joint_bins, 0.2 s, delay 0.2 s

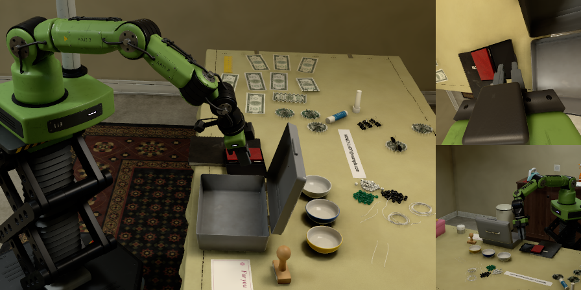R joints -24 73 -11 54 -42 35 8, 504 317 81, 0 42 -91, 69 -66 -30, 16. Torso joints 223. Camera 1423 -697 926, -61 61 -51, 69 72 3

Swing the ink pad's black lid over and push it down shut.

128 132 129 122 130 130 127 43 128
